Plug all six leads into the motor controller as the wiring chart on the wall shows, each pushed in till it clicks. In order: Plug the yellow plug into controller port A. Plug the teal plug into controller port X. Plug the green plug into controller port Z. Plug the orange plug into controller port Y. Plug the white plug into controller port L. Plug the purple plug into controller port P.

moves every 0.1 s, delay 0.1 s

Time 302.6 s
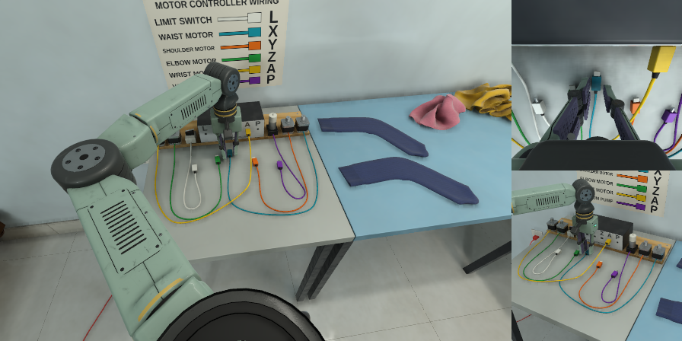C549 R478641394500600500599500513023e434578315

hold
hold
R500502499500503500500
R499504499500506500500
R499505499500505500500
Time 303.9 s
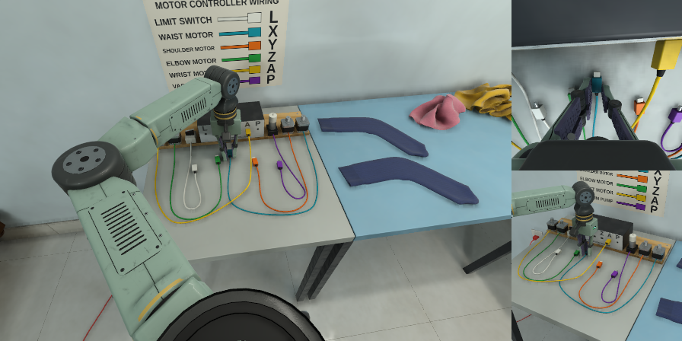C549 R478643394500600500600500507015e434579315

hold
hold
hold
R498494500
R494487501500499500500
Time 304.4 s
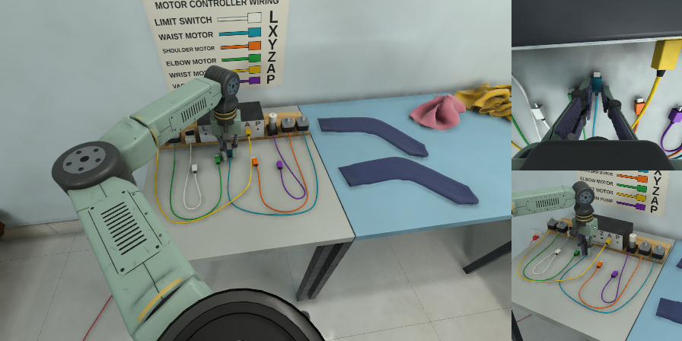C549 R478642394500600500600500507015e434579315

R487480503500497500500
R481478505500496500500
R480481509499496500500
R483488511499496500500
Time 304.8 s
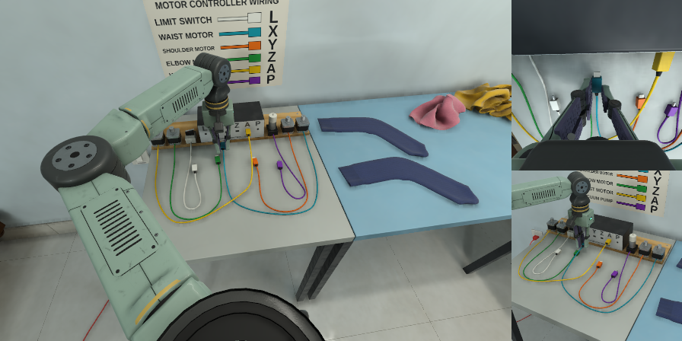C549 R472634395500600500599500511015e433575314

R489494511
R495497509
hold
hold
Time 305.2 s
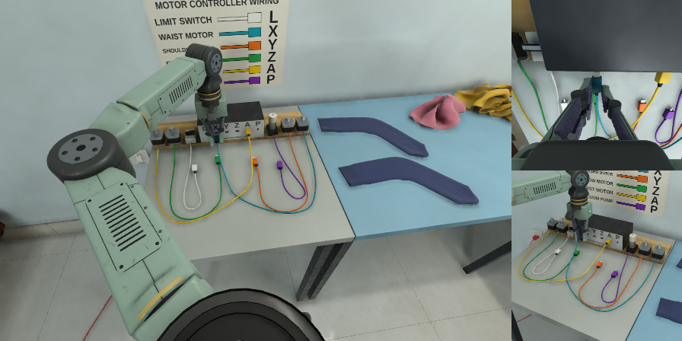C549 R468632400500600499599500514015e436574316

hold
R499500503
R499500506
R499500506
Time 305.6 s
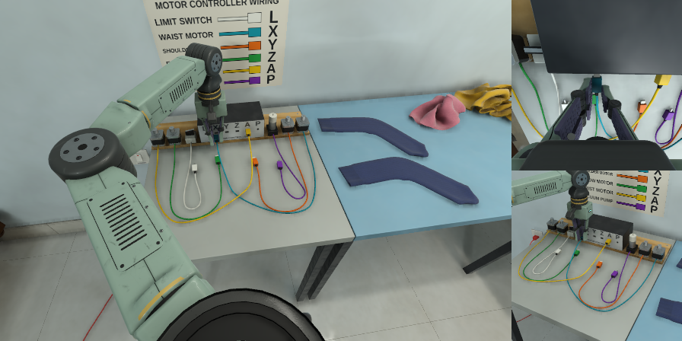C549 R468632400500600499599500514015e436574316

R500501505
R499500505
R499500505
R499500507
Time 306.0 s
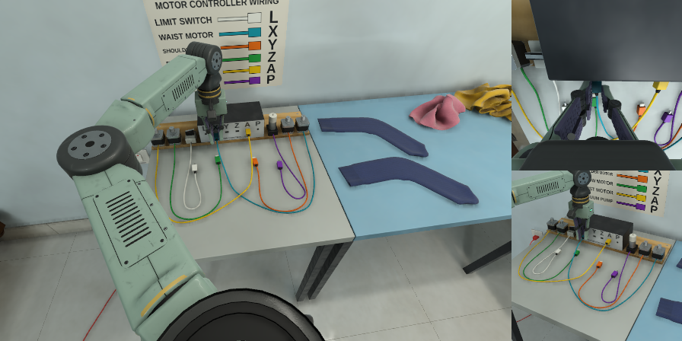C549 R468632402500600498599500514015e438574318

R499500508
R499501508
R499501508
hold
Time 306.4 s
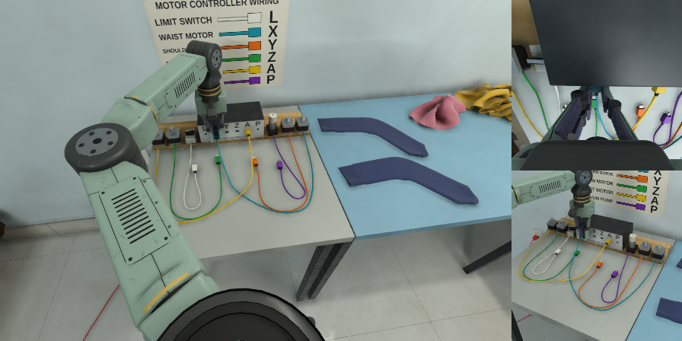C549 R467632404500600497599500514015e440574320

hold
R499500503
R499500500
R500500499
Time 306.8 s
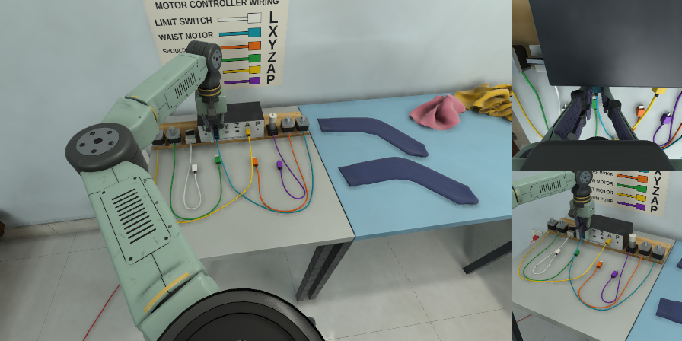C549 R467632404500600498599500514015e440574319

R500500499
R500500499
hold
hold
R500500499500500500514
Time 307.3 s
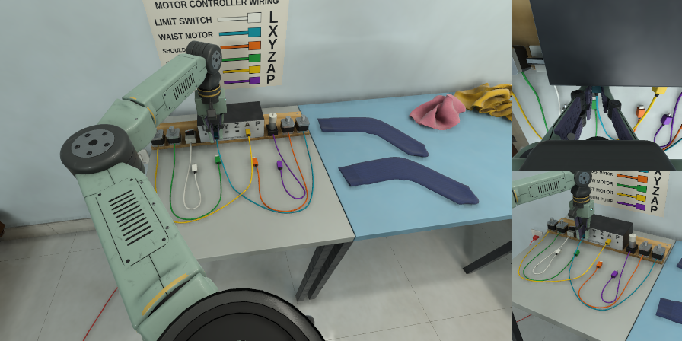C549 R467632404500600499599500514015e439574318

R500500499500500500508
hold
hold
hold
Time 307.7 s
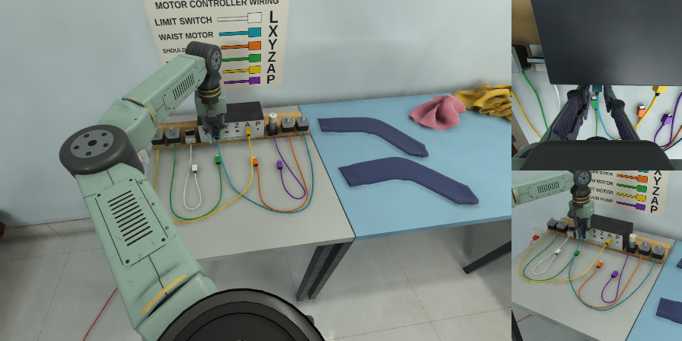C549 R467632403500600499599500514023e438574318

hold
R500494496
R499488490
R497485477500498500500e482496483
R495489466500496500500
R494503464500495500500
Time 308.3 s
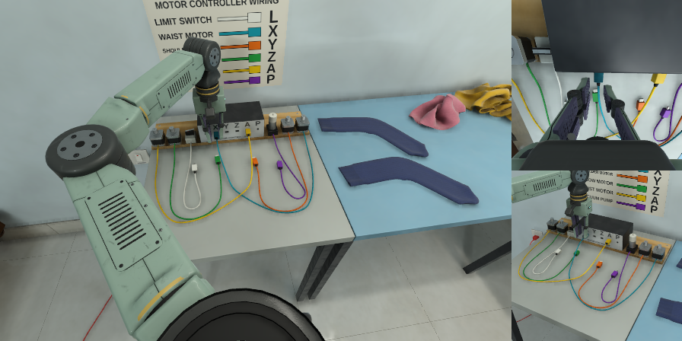C549 R467627399500600499599500515023e435571315

R495518469500496500500
R497527480499497500500
R498527490499497499500
R499521496
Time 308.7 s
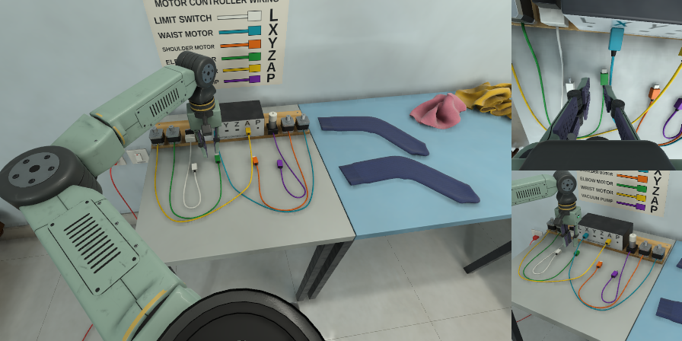C549 R465632386499600500598500521023e425574305

R501515499500499500500
R505506501
R510502502
R510500503
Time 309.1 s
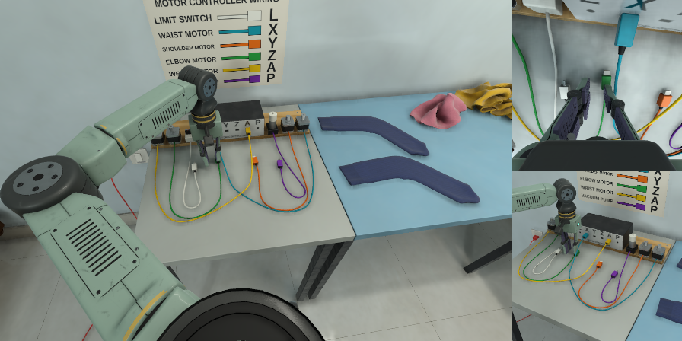C549 R465638385500600500597500523023e425577304

R509500502
hold
R502500500
hold
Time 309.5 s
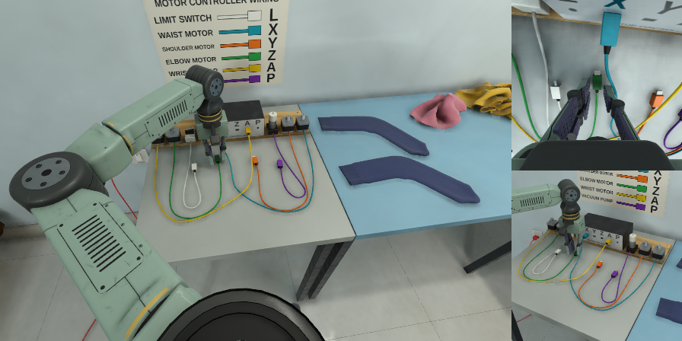C549 R469639386500600500597500523023e426577306

hold
R500504500
R500507500
R500507501500501500500
R500505501
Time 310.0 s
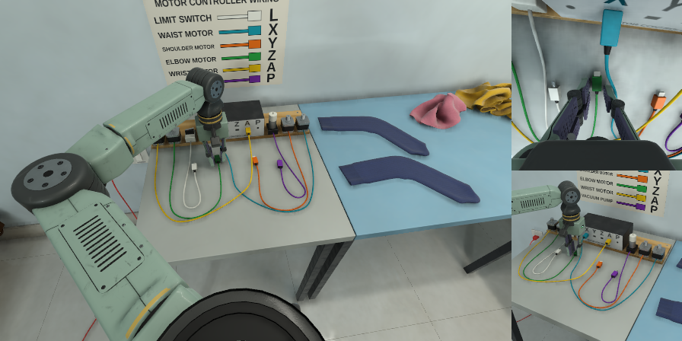C549 R469640386500600500597500523023e426578306

hold
hold
R500500500500500500477
hold
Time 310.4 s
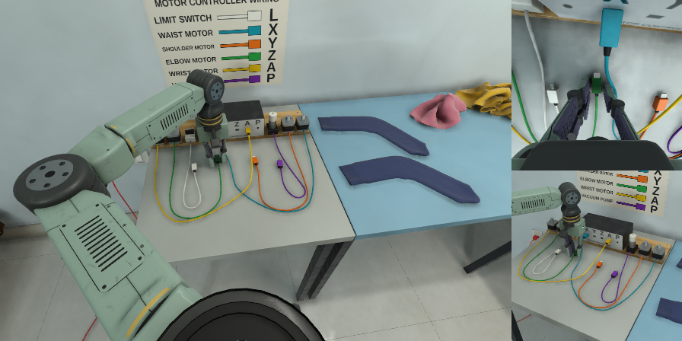C549 R469641386500600500598500522023e426578307

hold
hold
hold
hold
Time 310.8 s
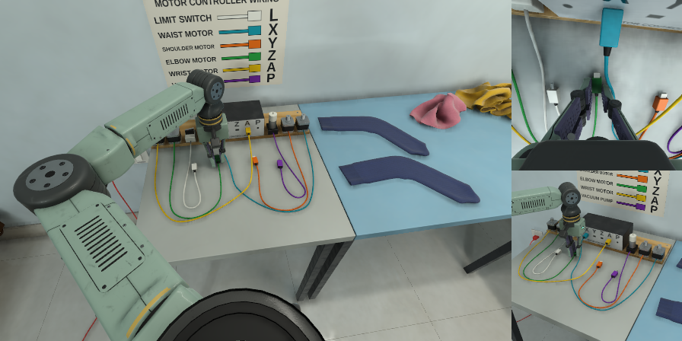C549 R469641386500600500598500522015e426578307

hold
hold
R500491500
R500481500
R502467501500501500500
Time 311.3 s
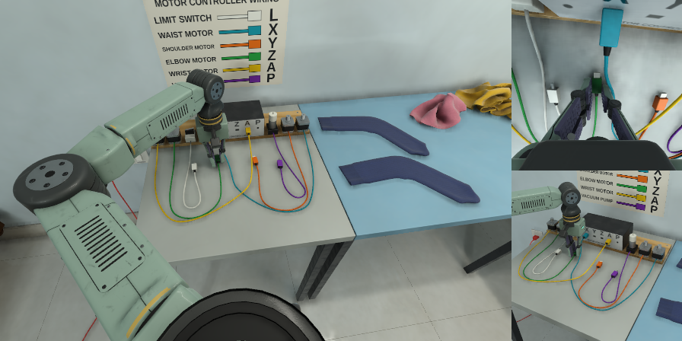C549 R469640386500600500598500522015e426578306

R506458504500502500500
R516459512500503500500
R526468519499504500500
R530491524499504500500
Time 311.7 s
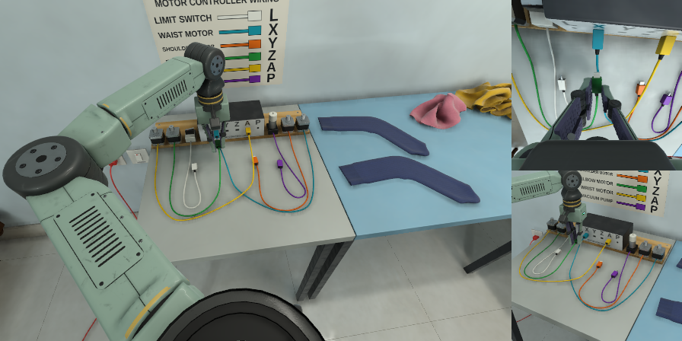C549 R472624389500600500598500520015e429570309

R528510526500503500500
R521520523501502500500
R513521519501502500500
R506517513
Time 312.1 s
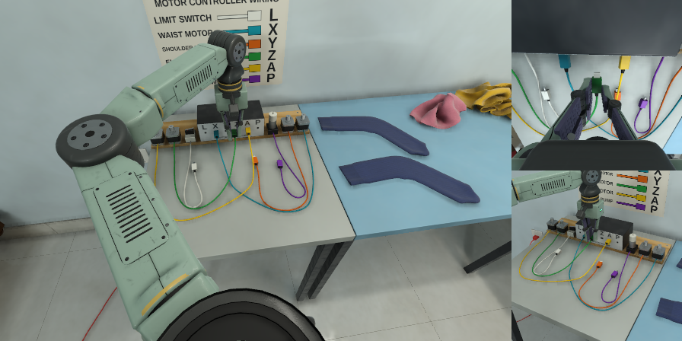C549 R483625398500600499599500515015e441570320

R503511508
R501506503
hold
R499500500
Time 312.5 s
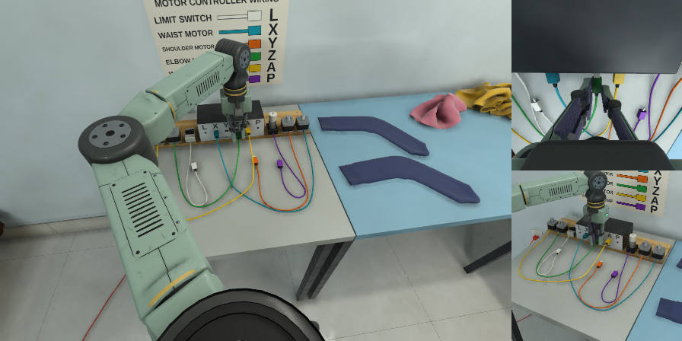C549 R485630402500600499599500514015e444572322

hold
hold
hold
R500500503
R499500505
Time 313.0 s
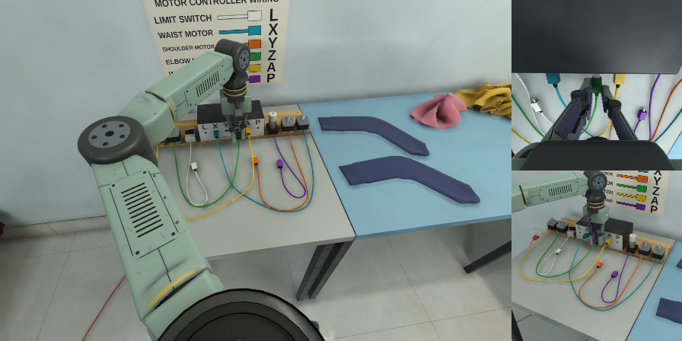C549 R485630402500600500599500514015e444572322

R499501506
R499501505
R500500505
R500500506
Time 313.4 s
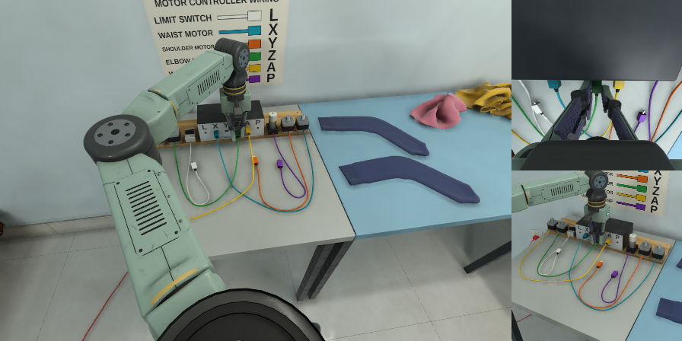C549 R485630404500600499599500514015e446573323

R499500507
R499500508
R498500508
R499500508
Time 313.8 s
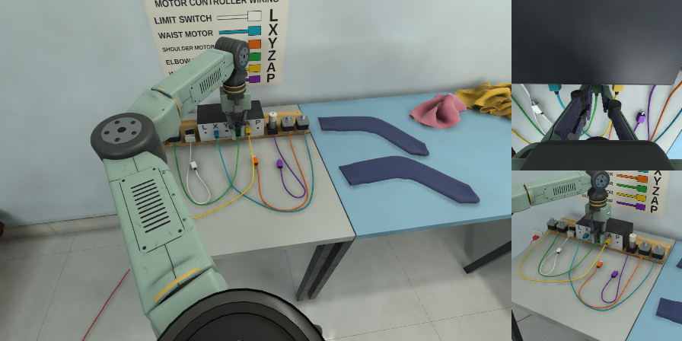C549 R485630406500600498599500514015e448573325

hold
hold
R499501503
R499501500
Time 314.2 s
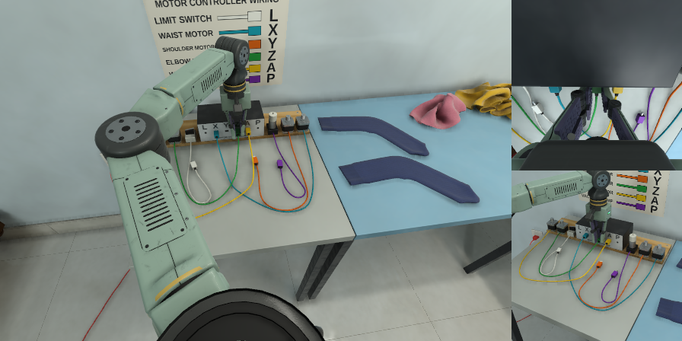C549 R485630407500600498599500514015e449573326

R500500499
R500500499
R500500499
hold
hold
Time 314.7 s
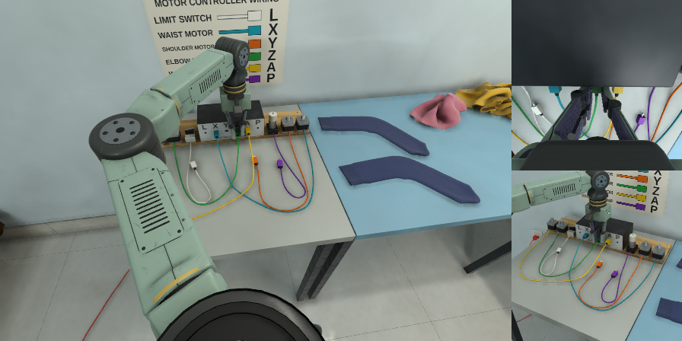C549 R485630406500600500599500514015e447573324

R500500499499500500514
R500500499499500500508
hold
hold
hold
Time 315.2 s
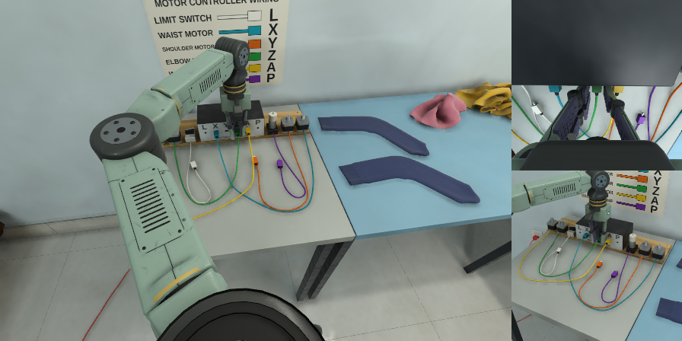C549 R485630406500600499599500514023e447573324

hold
R502493496
R505486492
R513482482501498500500
R522483473500497500500
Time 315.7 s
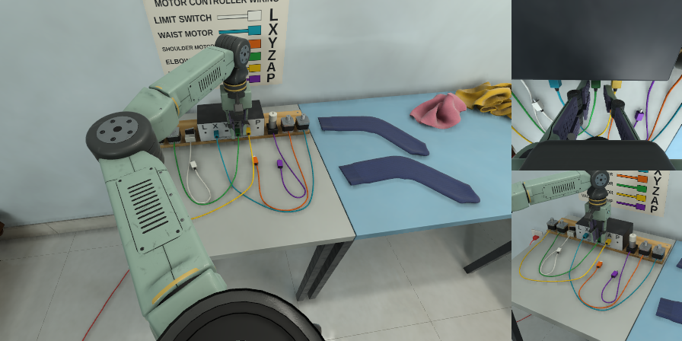C549 R486628404500600499599500514023e446571324

R530492467500497500500
R533504466500497500500e492504495
R530517471500496500500
R524526477499496500500
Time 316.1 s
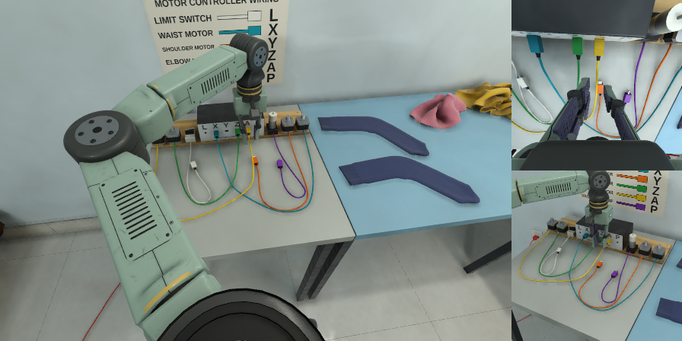C549 R497624392500600501598500518023e441569320

R514528487
R507525494499499499500
R502519497
R500513499
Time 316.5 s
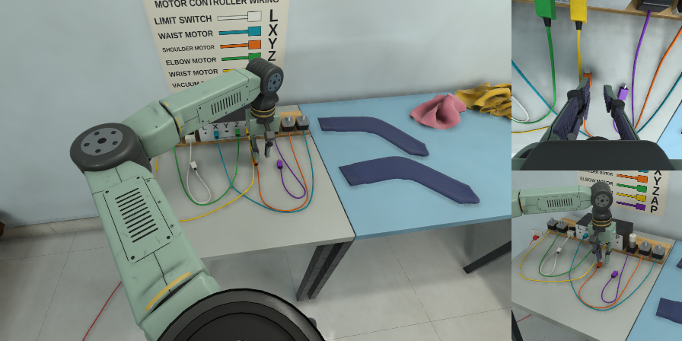C549 R504635385500600500598500522023e441575320

R495506499
R490502498
R488500497
R490500498
